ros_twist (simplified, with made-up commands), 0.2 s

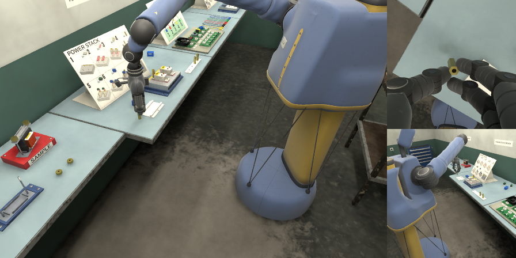R 865 195 892, 0 0 -100, 11 -99 0, 0, tips 0 -12 176, 15 15 179, -15 4 175. Base. Camera 750 1185 1579, -10 -77 -63, -99 11 3

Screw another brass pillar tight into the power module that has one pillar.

twist: {linear: {x: -0.069, y: -0.150, z: 0.136}, angular: {x: -0.04, y: -0.05, z: 0.42}}
gripper: {position: 0.000}
thumb: {thumb_x: 0.000, thumb_y: 0.000, thumb_z: 0.000}
index: {index_x: 0.000, index_y: 0.000, index_z: 0.000}
middle: {middle_x: 0.000, middle_y: 0.000, middle_z: 0.000}
cmd_vel: {linear: {x: 0.000, y: 0.000}, angular: {z: 0.00}}
